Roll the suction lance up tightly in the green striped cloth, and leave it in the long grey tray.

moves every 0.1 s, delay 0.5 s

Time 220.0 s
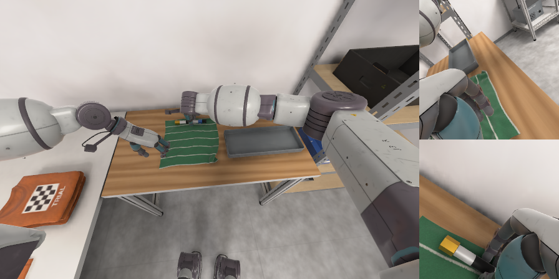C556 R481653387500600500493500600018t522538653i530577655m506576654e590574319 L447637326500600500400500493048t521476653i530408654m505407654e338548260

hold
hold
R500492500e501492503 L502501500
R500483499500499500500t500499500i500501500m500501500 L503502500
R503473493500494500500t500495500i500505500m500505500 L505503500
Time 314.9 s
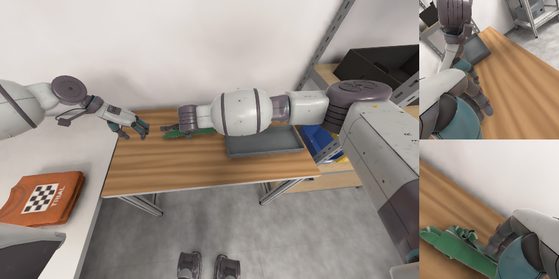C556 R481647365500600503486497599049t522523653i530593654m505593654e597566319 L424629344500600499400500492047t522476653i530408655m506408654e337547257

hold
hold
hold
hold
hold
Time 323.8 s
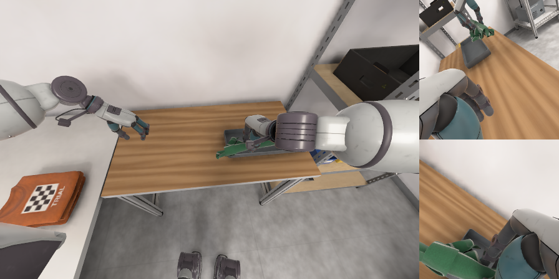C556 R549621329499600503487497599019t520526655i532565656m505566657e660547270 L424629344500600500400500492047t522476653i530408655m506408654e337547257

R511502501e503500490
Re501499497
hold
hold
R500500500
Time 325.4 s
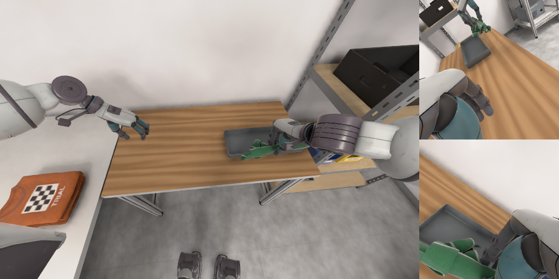C556 R572625329500600500490500600019t520526655i532565656m505566657e672543243 L424629344500600499400500492047t522476653i530408655m506408654e337547257

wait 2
R499504506500504500500
R498509512498507500500
R498517517493507499500
R498523521489504499500
R498528522485502499500
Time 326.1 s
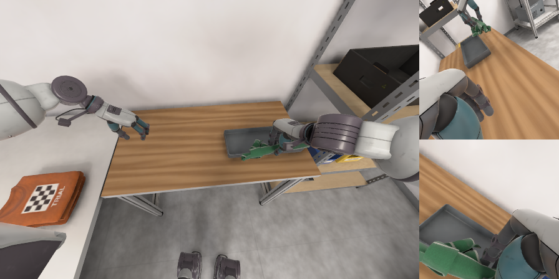C556 R572625329500600500490500600019t520526655i532565656m505566657e672543243 L424629344500600499400500492047t522476653i530408655m506408654e337547257

R498530521484501500500e483501538
R499528520484500500500
R499526520485500500500
R499523519486500499500
R499520517487500499500
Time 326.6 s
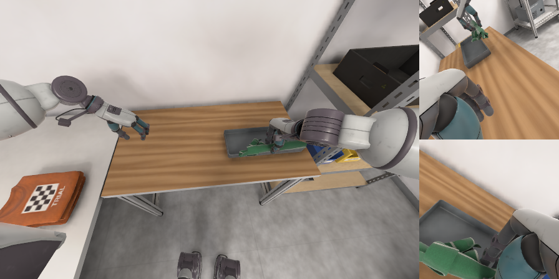C556 R572631334500600492498509600019t520526655i532565656m505566657e669546253 L425629344500600499400500492047t522476653i530408655m506408654e337547257

R499516513492500500500
R499512508496500500500
R500507502
R500502500
hold
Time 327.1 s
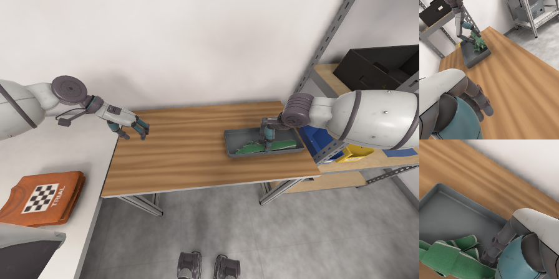C556 R571645343500593464499536593019t520527655i532565656m505566657e659547272 L424629344500600499400500492047t522476653i530408655m506408654e337547257

hold
hold
hold
R500500500
hold
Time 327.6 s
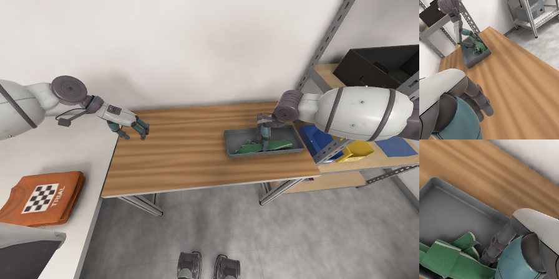C556 R570650347501590456499544590018t519527655i532565656m505566657e655550277 L424629344500600500400500492047t522476653i530408655m506408654e337547257

hold
hold
hold
hold
hold
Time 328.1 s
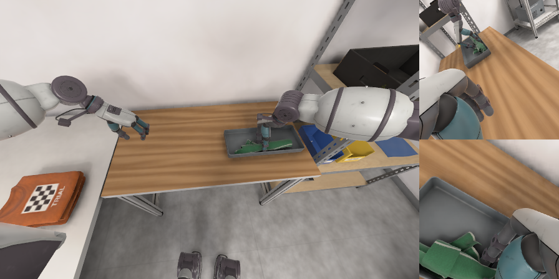C556 R570650347501590457499543590018t519527655i532565656m505566657e656550277 L424629344500600499400500492047t522476653i530408655m506408654e337547257

R500499501t505541488
R500498501t504533491i497487494m501494495
R500498501t503516496i498509501m501511499
R500498501t503502498i499520499m501516499
R500498501t502496499i499520498m501519498
R500497502t501491500i499518496m501516497e499495502
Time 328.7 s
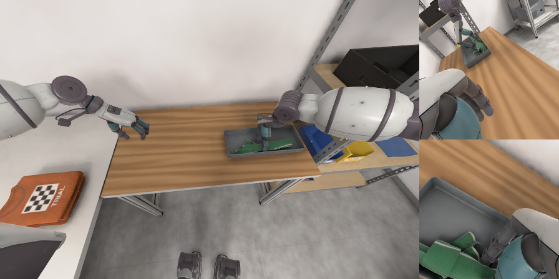C556 R570650347501590457499543590018t519527655i532565656m505566657e656550277 L424629344500600499400500492047t522476653i530408655m506408654e337547257

R500497501i499509499m500508499
R500497502t500498500i500502500m500502500
Ri500498501
R500498501t500501500m500499500
Rm500499500
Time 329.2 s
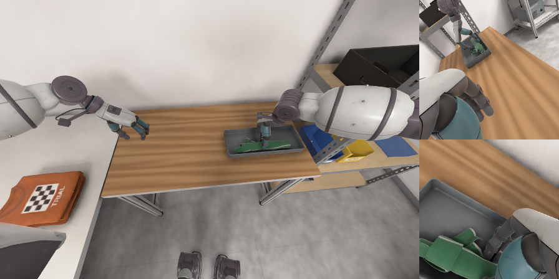C556 R570649347501590457499543590035t521530653i530586655m506585655e656549277 L424629344500600499400500492047t522476653i530408655m506408654e337547257

hold
hold
R496498506501496500500t500497500i500502500m500503500
R492496512501493500500t500494500i500506500m500506500
R485496513501494500500t500491500i500508500m500508500
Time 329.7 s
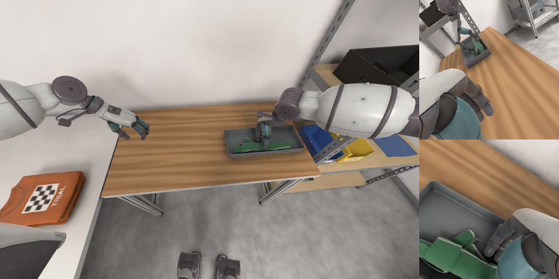C556 R570648348501590457499543590043t521526653i530590654m506590654e655548278 L425629344500600499400500492047t522476653i530408655m506408654e337547257

R479499509501496500500m500506500
R476501505
R477502501e489501514
R484502495498500500500m500502500
R491501490496500500500
R498499487494500500500
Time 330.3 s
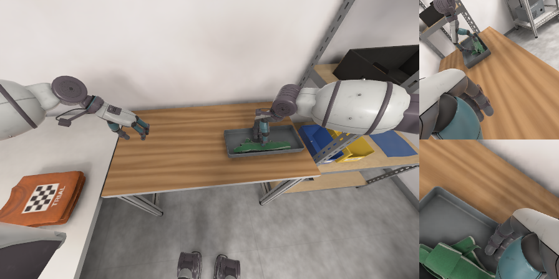C556 R567647352504591458493542590053t521522653i530595654m506595654e653548281 L424629344500600499400500492047t522476653i530408655m506408654e337547257

R501499486494500500500
R503499487494500500500m500499500
R503499489495500500500
R502499493496500500500
hold
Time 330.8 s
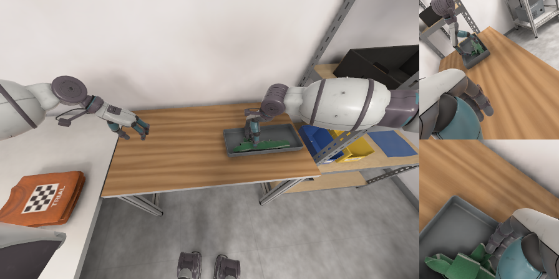C556 R558647351505590456492544589060t521518653i530598654m506599654e648549287 L425629344500600499400500492047t522476653i530408655m506408654e338547257

hold
hold
hold
hold
R494500499
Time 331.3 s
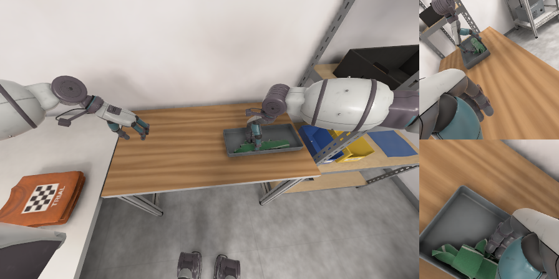C556 R559647345504586449492552585060t521517653i530598654m506598654e649548286 L424629344500600500400500492047t522476653i530408655m506408654e337547257

R489500499
R485500498500499499500e491498510
R484500497e491498510
R484500496e492499509
R487501496
R489499496
R490499496
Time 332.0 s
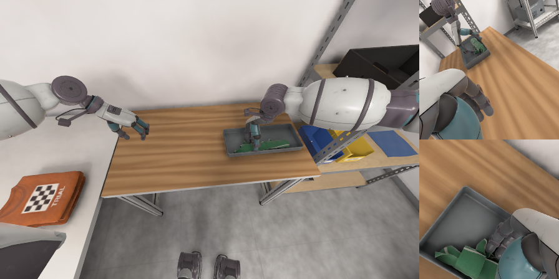C556 R557647344505585448492552585060t521517653i530598654m506598654e648549287 L424629344500600499400500492047t522476653i530408655m506408654e337547257

hold
hold
R500500500
hold
hold
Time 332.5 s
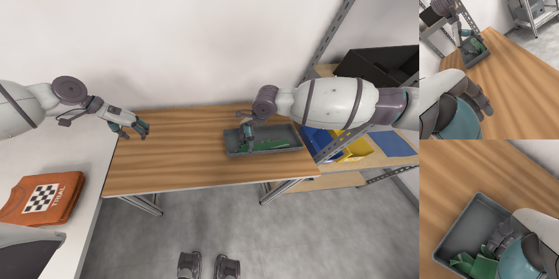C556 R550647342506585448492552585060t521517653i530598654m506598654e644549291 L425629344500600499400500492047t522476653i530408655m506408654e337547257

R499494504
R499488507500501501500
R501479508502501501500
R504473504504501501500
R509463499507500501500e515481485
R515458493510500501500e523477475
R523457487513500501500e531478463
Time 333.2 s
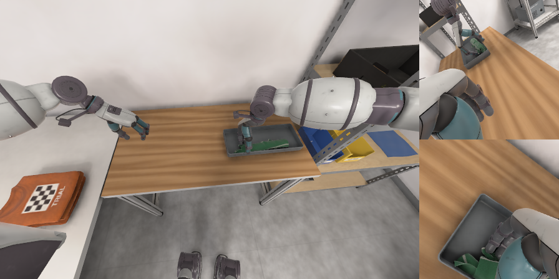C556 R549646342506585448492552585060t521517653i530598654m506598654e644549292 L424629344500600499400500492047t522476653i530408655m506408654e337547257

R528461483514500501500e535484454
R530466482513500501500e533489451
R527470484512500501500e528492453
R520478488509500501500e520494463
R512486492506500501500
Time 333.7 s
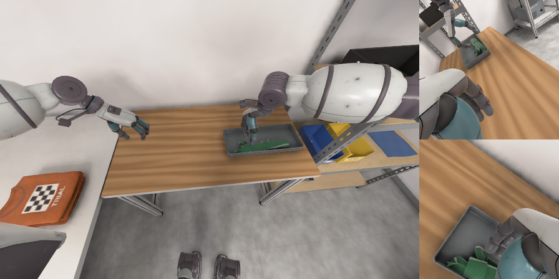C556 R552631343504590456492544590060t521517653i530598654m506598654e650541286 L425629344500600499400500492047t522476653i530408655m506408654e337547257

R506493497
hold
hold
hold
hold
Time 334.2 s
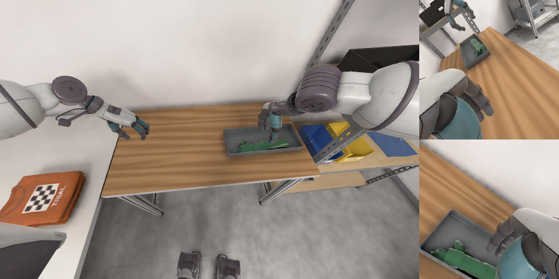C556 R565615337502598478491522597060t521517653i530598654m506598654e664536264 L424629344500600500400500492047t522476653i530408655m506408654e337547257

hold
hold
hold
hold
hold
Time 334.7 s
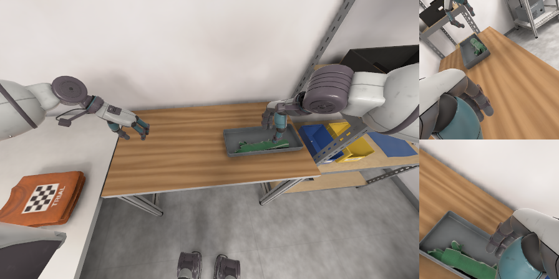C556 R566613336501598480491520598060t521517653i530598654m506598654e666535260 L425629344500600499400500492047t522476653i530408655m506408654e337547257

hold
hold
hold
hold
hold
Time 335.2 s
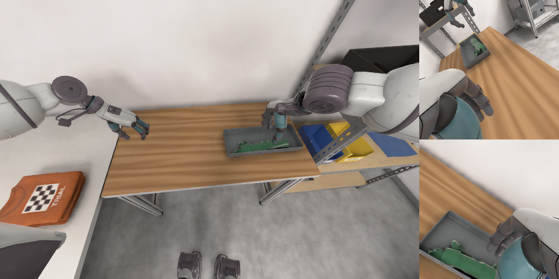C556 R566613336501598480491520598060t521517653i530598654m506598654e666535260 L425629344500600499400500492047t522476653i530408655m506408654e337547257

hold
hold
hold
hold
hold
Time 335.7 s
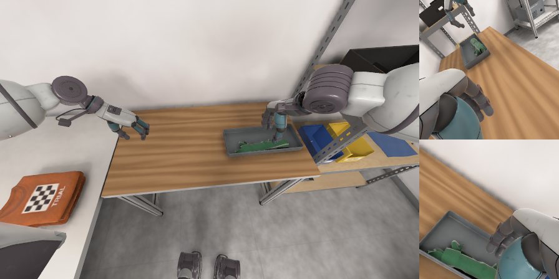C556 R566613336501598480491520598060t521517653i530598654m506598654e666535260 L425629344500600499400500492047t522476653i530408655m506408654e337547257

done
